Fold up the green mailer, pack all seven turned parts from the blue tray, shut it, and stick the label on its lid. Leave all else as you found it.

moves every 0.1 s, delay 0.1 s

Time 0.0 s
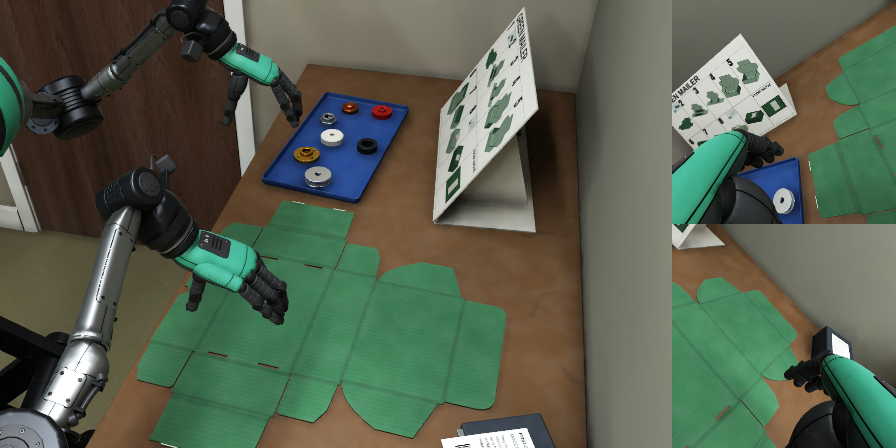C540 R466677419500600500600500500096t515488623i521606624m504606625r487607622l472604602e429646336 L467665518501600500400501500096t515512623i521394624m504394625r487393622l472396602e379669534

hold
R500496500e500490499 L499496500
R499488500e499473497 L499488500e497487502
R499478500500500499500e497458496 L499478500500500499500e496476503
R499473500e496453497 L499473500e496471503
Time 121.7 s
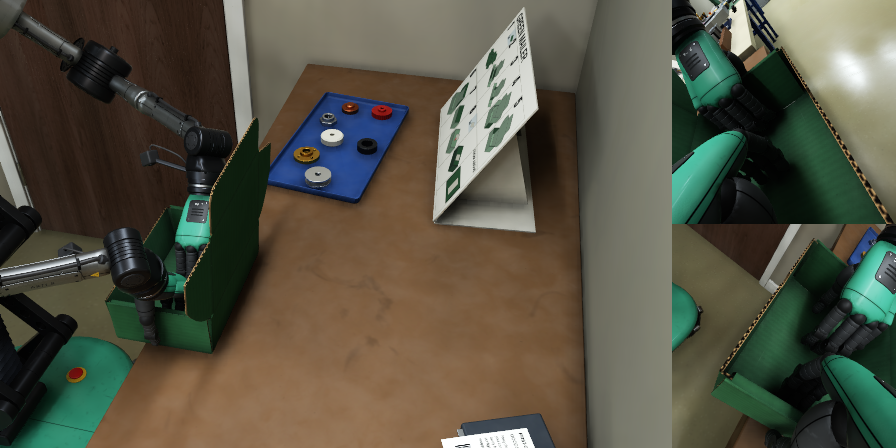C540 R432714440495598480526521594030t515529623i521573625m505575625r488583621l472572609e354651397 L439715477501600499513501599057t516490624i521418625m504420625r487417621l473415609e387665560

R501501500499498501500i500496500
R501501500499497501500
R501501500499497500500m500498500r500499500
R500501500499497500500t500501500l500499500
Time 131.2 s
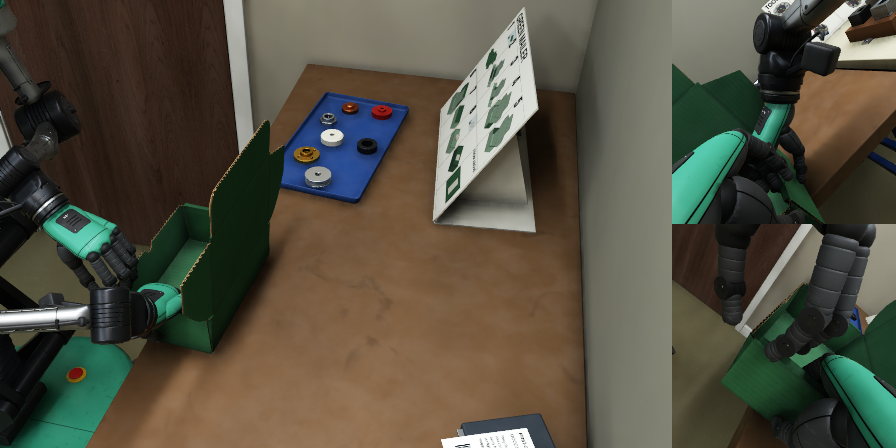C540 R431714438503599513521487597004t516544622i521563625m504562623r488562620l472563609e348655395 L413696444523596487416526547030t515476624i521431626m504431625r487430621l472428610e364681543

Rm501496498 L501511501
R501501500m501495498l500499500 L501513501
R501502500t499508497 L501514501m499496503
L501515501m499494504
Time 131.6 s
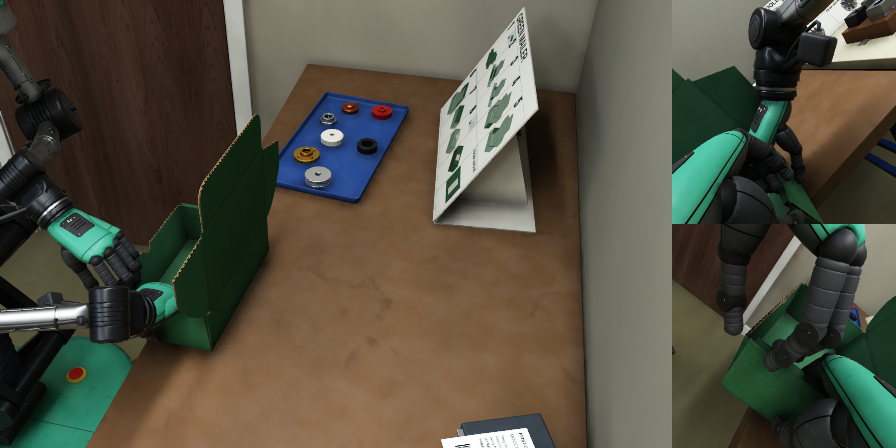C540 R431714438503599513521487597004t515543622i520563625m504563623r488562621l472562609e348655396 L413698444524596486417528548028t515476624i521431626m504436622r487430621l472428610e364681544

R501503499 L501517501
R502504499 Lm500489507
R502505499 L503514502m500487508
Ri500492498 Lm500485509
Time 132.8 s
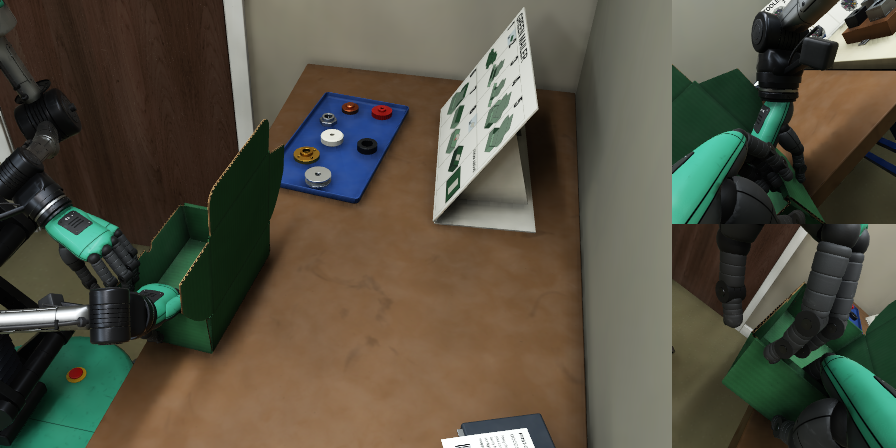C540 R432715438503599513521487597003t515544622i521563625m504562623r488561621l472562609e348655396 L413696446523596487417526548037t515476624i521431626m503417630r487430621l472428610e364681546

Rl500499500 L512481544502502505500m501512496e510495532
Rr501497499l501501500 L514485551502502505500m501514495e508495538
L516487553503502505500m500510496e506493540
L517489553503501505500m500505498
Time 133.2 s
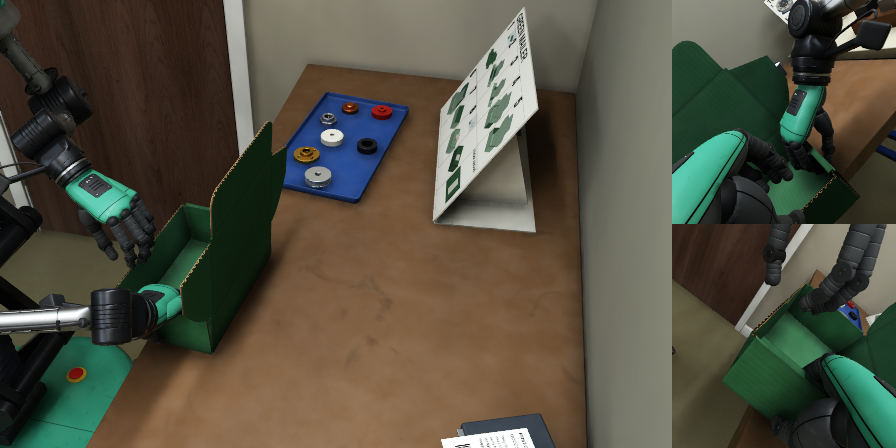C540 R431715438503599513521487597003t515544622i521563625m504562623r488561620l473561609e348655396 L417689464517598489417520551032t515476624i521431626m504428626r487430621l472428610e367679560

Rl500499500 L519492552503500505500
L520496552503499505500m500501500
L522500552503497504500
L524503551502496504500
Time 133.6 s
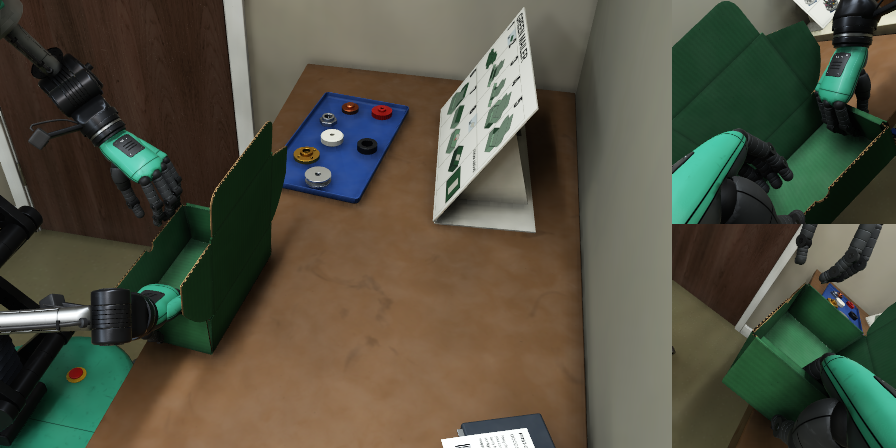C540 R431715438503599513521487597003t515544622i521563625m504562623r488561620l473561609e348655396 L425686486510599493415513552030t515476624i521431626m504431625r487430621l472428610e367675576

L525506551502495504500
L526506551503495504500
L526506551503494504500
L526506551502494504500
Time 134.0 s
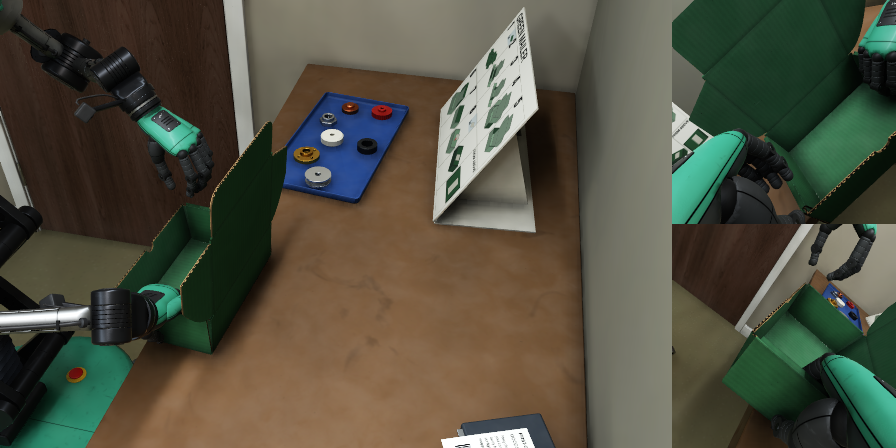C540 R431715438503599513521487597003t515544622i521563625m504562623r488561620l473561609e348655396 L435689507505600496412506546030t515476624i521431626m504431625r487430621l472428610e365670588

L525507550502494503500
L523506547502495503500
L515504531
hold
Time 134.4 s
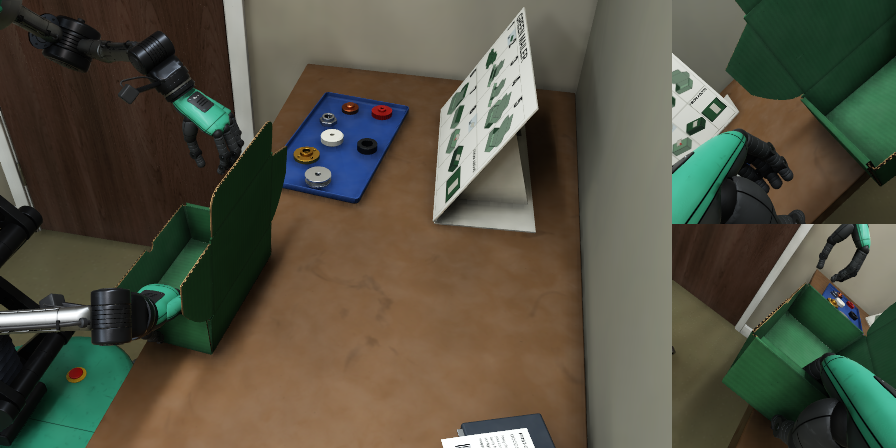C540 R431715438503599513521487597003t515544622i521563625m504562623r488561620l473561609e348655396 L445691527500600499408501539030t515476624i521431626m504431625r487430621l472428610e364665595

hold
hold
hold
hold
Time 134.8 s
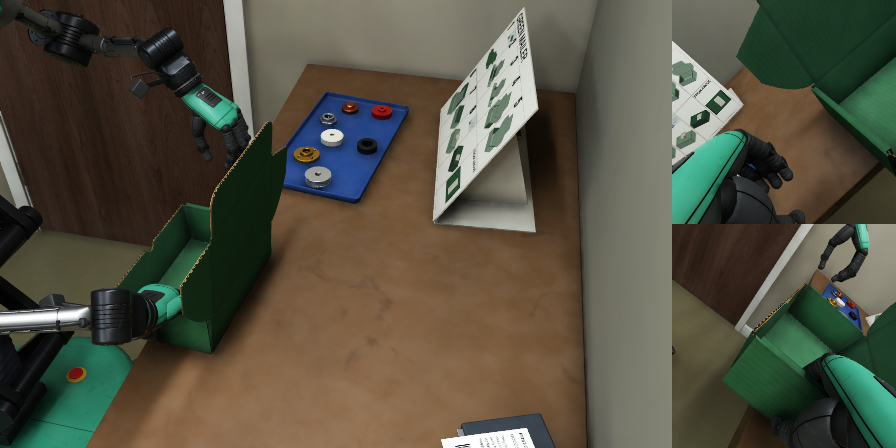C540 R431715438503599513521487597003t515544622i521563625m504562623r488561620l473561609e348655396 L445691528500600499408501539030t515476624i521431626m504431625r487430621l472428610e364665595

R499500500
R498499501
hold
hold
hold
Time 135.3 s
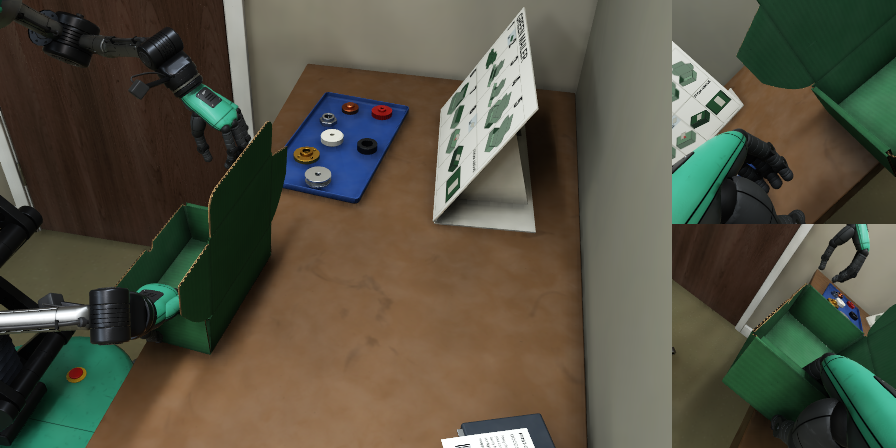C540 R431715438503599513521487597003t515544623i521563625m504562623r488561620l473561609e348655395 L445691527500600499408501539030t515476624i521431626m504431625r487430621l472428610e364665595

B502501500
B507505500
B515510501
B522516501
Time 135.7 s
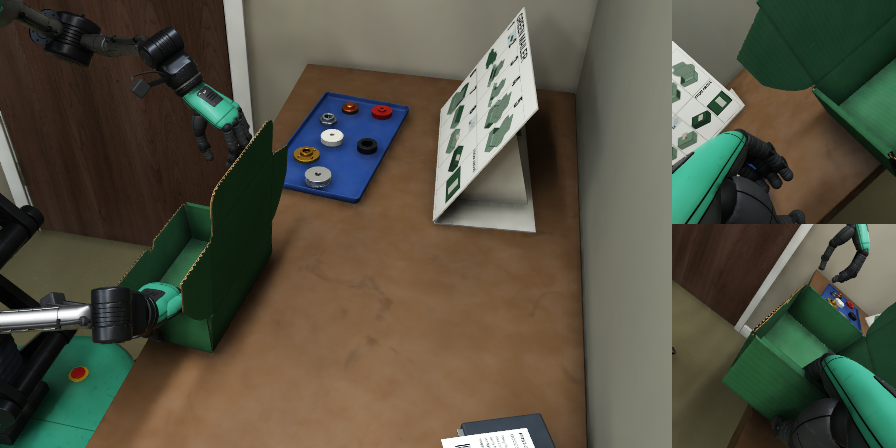C540 R433714439503599513521487597003t515544623i521563625m504562623r488561620l473561609e351655397 L448691528501600500408501539030t515476624i521431626m504431625r487430621l472428610e367665597

B529520501
B534524501
Rt501521490m501491496r500497499 B538526502
B540527502
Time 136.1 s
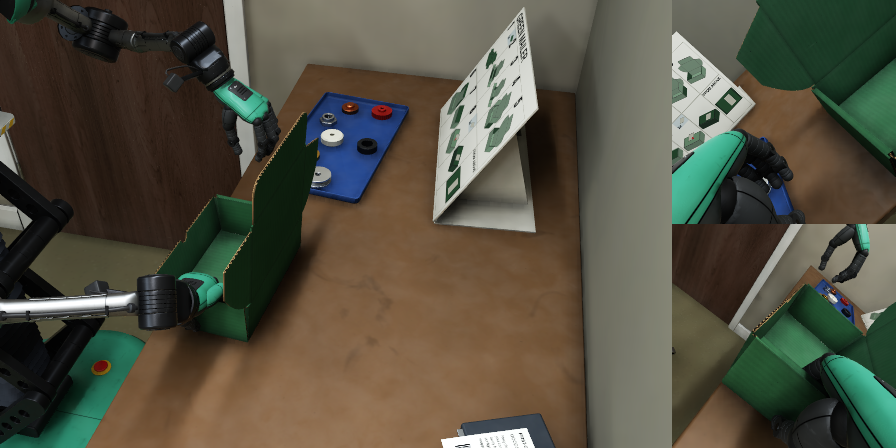C540 R449715446502599513521487597003t515544623i521563625m504562623r488561620l473561609e366655403 L463691535500600499408501539030t515476624i521431626m504431625r487430621l472428610e381665603

B540527502
B538527501
B535524501
B530520501
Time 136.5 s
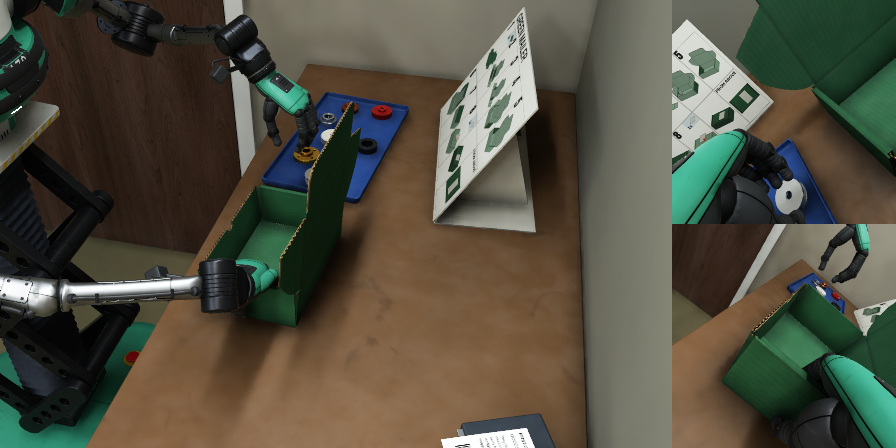C540 R468715454502599513520487597003t515544623i521563625m505562623r488561620l473561609e384655410 L481692543500600499408501539030t515476624i521431626m504431625r487430621l472428610e399665610

B523516501
B515511501
hold
hold
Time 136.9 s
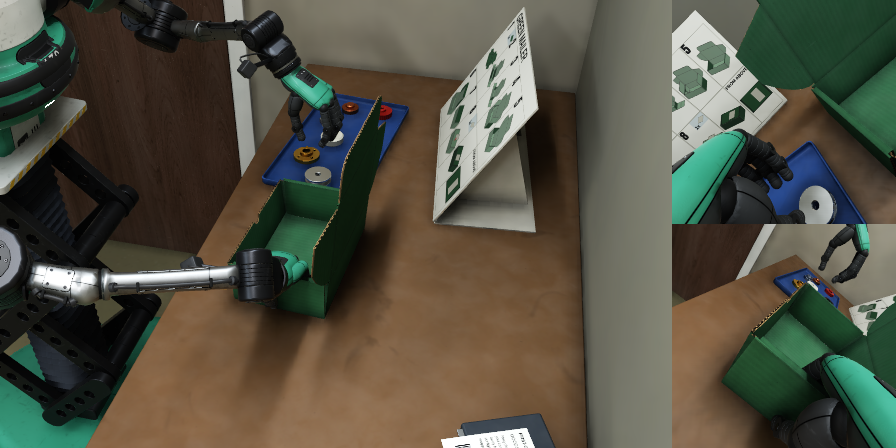C540 R476715457502599513520487597003t515543623i521562625m505562623r488561620l473561609e392655413 L489692547500600499408500538030t515476624i521431626m504431625r487430621l472428610e406665613

hold
hold
hold
hold
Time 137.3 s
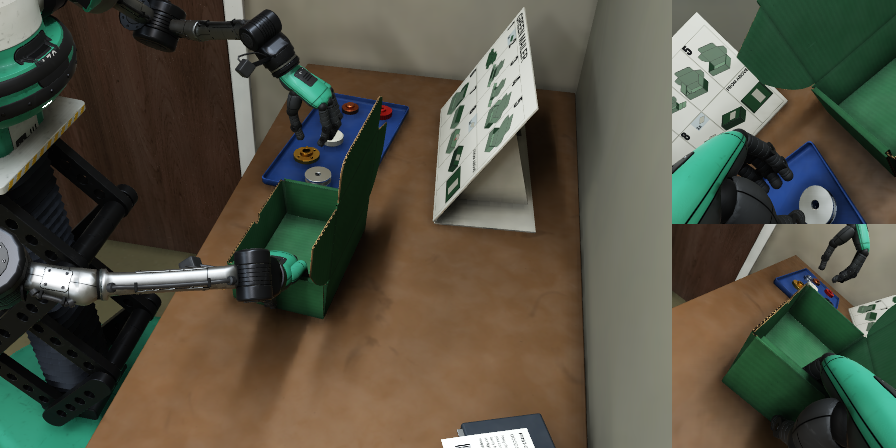C540 R475715457502599513520487597003t515543623i521563625m505561623r488561620l473561609e392655413 L488691546500600499408501538030t515476624i521431626m504431625r487430621l472428610e406665613

hold
L499499500
hold
hold
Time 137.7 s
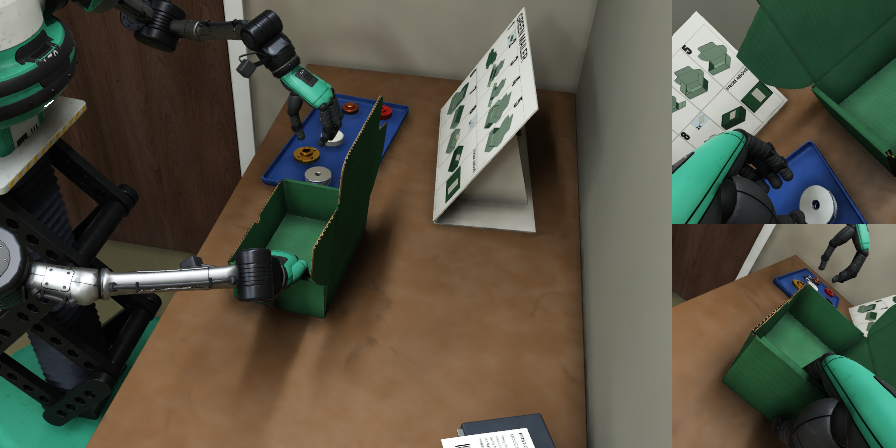C540 R475715457502599513520487597003t515543623i521563625m505561623r488561620l473561609e392655413 L488691546500600499408501538030t515476624i521431626m504431625r487430621l472428610e406665613

hold
Rt500512495i500491497m500495498r500499499
Rt500501500i500499500m500499500r500499500
Rt500499500i500501500m500501500r500501500l500501500
R500499500t500499500i500502500m500502500r500502500l500502500
Rt500499500i500502500m500502500r500503500l500503500
Rt500498500i500502500m500503500r500503500l500503500
Rt499486500i500508500m500508501r500508501l500509500
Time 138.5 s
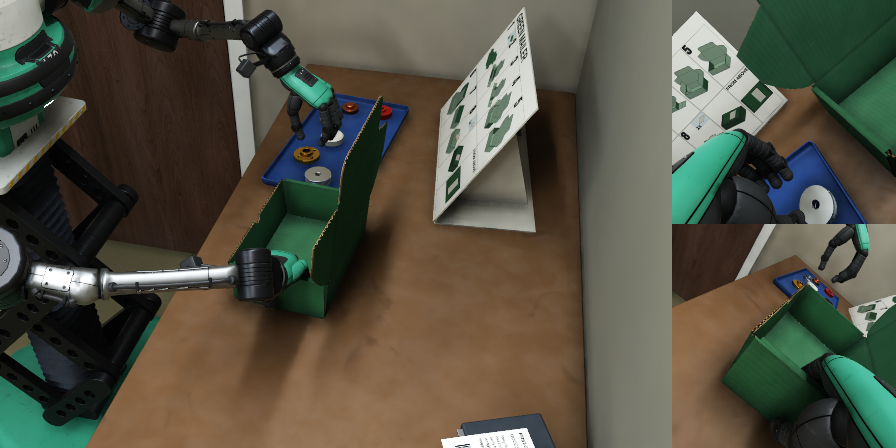C540 R475714457502599513520487597009t516541623i521566625m505564624r488563620l473563609e392655413 L488691546500600499408501538030t515476624i521431626m504431625r487430621l472428610e406665613

Rt499477500i500514500m500515501r500511501l500511500
Rt500476501i500517500m500517501r500513501l500513500
Rt500483501m500513501r500512500l500514500
Ri500504500m500506500
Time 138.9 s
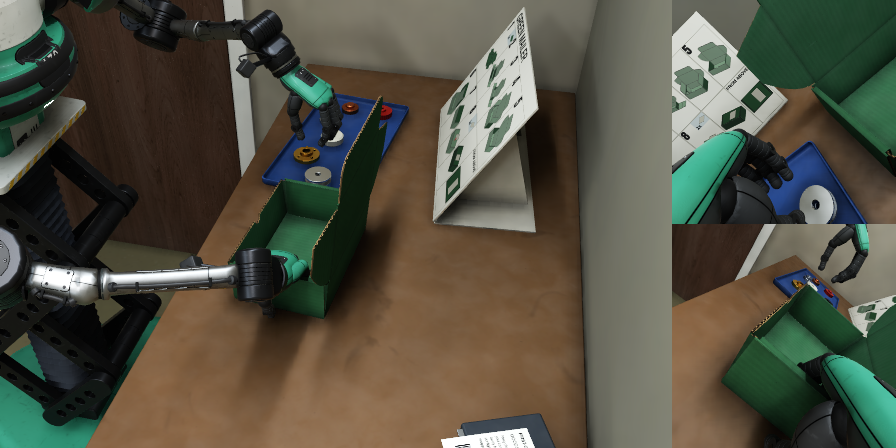C540 R475714457503599513520487597049t515517624i521582625m505581625r488576622l473577610e392655413 L488691546500600499408501538030t515476624i521431626m504431625r487430621l472428610e406665613

Ri500499500m499500500
Rr500502500
Rm500498500
hold
R499499500
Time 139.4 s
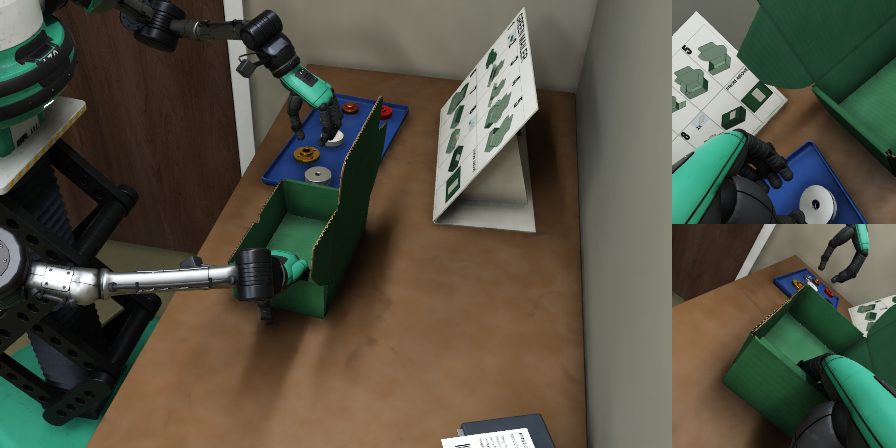C540 R475714457503599513520487597056t515512625i521582625m504583625r488583621l473585610e392655413 L488691546500600499408501538030t515476624i521431626m504431625r487430621l472428610e406665613

R499497500
R500494500
R500488500
R500479500
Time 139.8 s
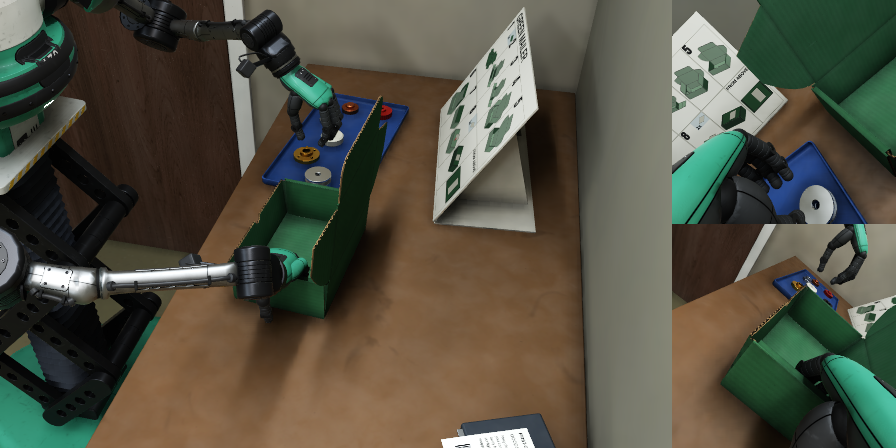C540 R475712457503599513520487597056t515512625i521582625m504582625r488583621l473585610e392655412 L488691546500600499408501538030t515476624i521431626m504431625r487430621l472428610e406665613

R500470500
R500462499
R499460498500502501500
R498463495500506501500
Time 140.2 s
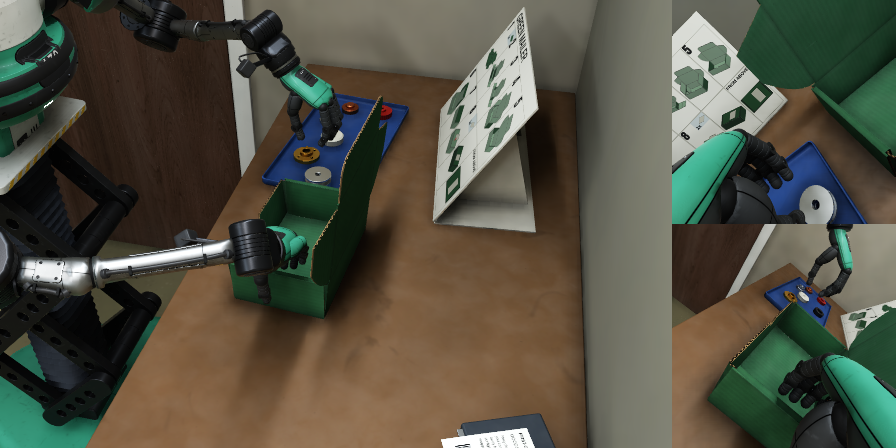C540 R475698457503599513521487597056t515512625i521582625m504582625r488583621l473585610e391651408 L488691546500600499408501538030t515476624i521431626m504431625r487430621l472428610e406665613

R494474490499512501500
R489487483498521502500
R485496478498527503500e465488475
R484498477498529502500
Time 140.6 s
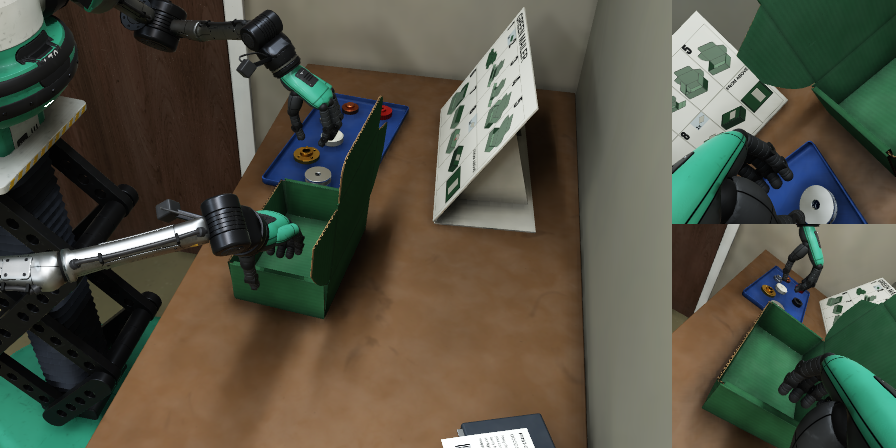C540 R471691450503599510546490588056t515512625i521582625m504582625r488583621l473585610e381646400 L488692546500600499408501538030t515476624i521431626m504431625r487430621l472428610e406665613

R484499477498529502500
R484499477498529502500
R485499476498530503500
R485499476498530503500
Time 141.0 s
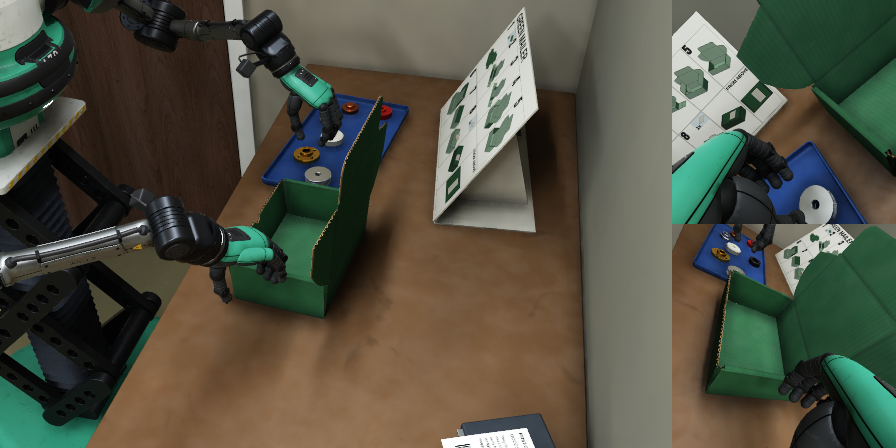C540 R465690440503600505578494562056t515512625i521582625m504582625r488583621l473585610e367639393 L488691546500600499408501538030t515476624i521431626m504431625r487430621l472428610e406665613

R485499476498530502500
R484499477498529502500
R485499477498529503500
R485499476498530503500
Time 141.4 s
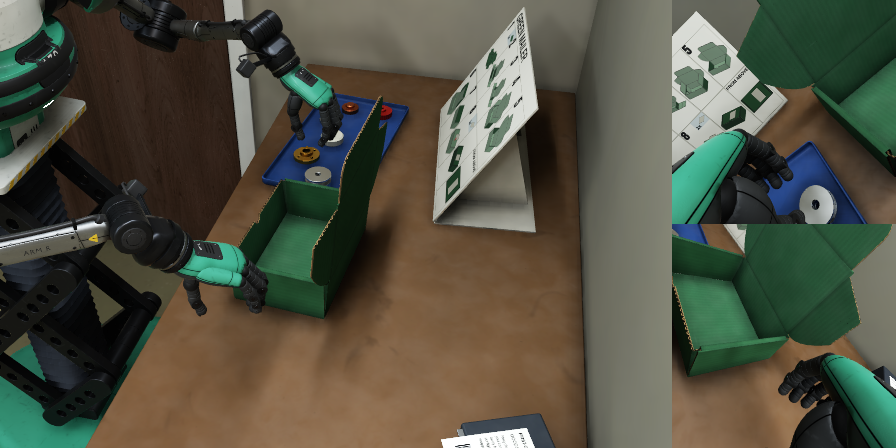C540 R458690431502600502597498525056t515512625i521582625m504582625r488583621l473585610e358632389 L488691546500600499408501538030t515476624i521431626m504431625r487430621l472428610e406665613

R488499480498525502500
R494499490499514501500
hold
R500500500
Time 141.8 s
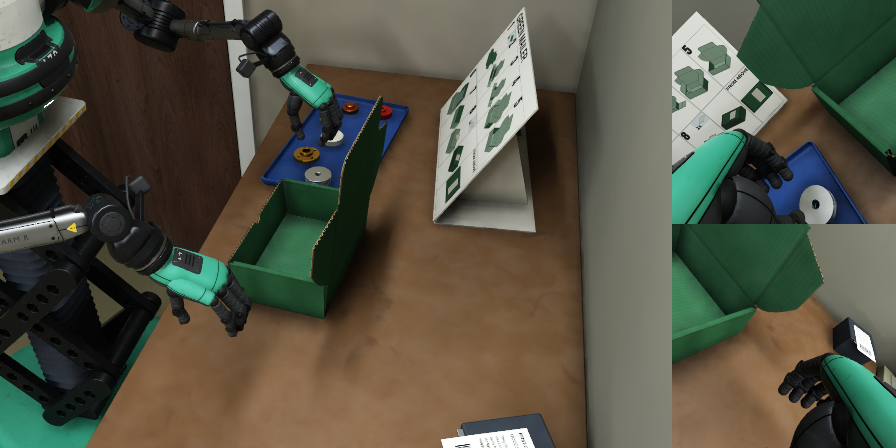C540 R455690426500600500600500502056t515512625i521582625m504582625r488583621l473585610e355630388 L488691546500600499408501538030t515476624i521431626m504431625r487430621l472428610e406665613

hold
Li500499500
Lt499507502i499491502m500508495r500504498l500501500
Lt499520502i497478502m501519480r501518488l503512496
Lt500530499i496470498m502524462r502530467l505526483
